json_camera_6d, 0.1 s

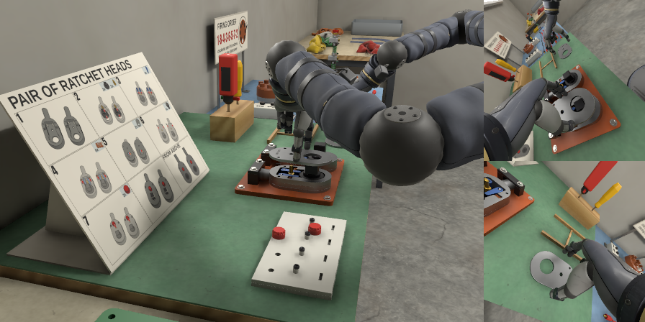R 272 -92 1282, -1 93 37, -95 -12 28, 84, tips 15 -2 124, 24 96 126, 6 97 125, -10 40 66, -22 39 60. L 120 -24 972, 0 93 37, -27 36 -89, 58, tips 13 -14 125, 24 -85 126, 7 -88 126, -10 -42 56, -22 -42 51. Base. Camera 422, 0 -93 -37
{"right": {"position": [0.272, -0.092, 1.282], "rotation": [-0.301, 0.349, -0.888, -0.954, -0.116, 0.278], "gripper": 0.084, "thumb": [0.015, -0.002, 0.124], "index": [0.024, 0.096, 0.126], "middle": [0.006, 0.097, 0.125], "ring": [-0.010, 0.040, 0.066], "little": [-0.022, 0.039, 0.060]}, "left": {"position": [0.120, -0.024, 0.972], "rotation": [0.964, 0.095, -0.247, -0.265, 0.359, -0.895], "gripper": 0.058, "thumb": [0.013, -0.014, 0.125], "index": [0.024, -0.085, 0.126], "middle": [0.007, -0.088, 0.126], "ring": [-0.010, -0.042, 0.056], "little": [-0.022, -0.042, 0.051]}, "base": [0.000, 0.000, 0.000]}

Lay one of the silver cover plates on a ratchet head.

{"right": {"position": [0.272, -0.093, 1.282], "rotation": [-0.301, 0.349, -0.888, -0.954, -0.117, 0.278], "gripper": 0.084, "thumb": [0.015, -0.002, 0.124], "index": [0.024, 0.096, 0.126], "middle": [0.006, 0.097, 0.125], "ring": [-0.010, 0.041, 0.066], "little": [-0.021, 0.039, 0.060]}, "left": {"position": [0.121, -0.024, 0.971], "rotation": [0.970, 0.088, -0.228, -0.244, 0.361, -0.900], "gripper": 0.043, "thumb": [0.017, -0.047, 0.117], "index": [0.022, -0.070, 0.125], "middle": [0.006, -0.070, 0.122], "ring": [-0.010, -0.043, 0.056], "little": [-0.022, -0.042, 0.051]}, "base": [0.000, 0.000, 0.000]}
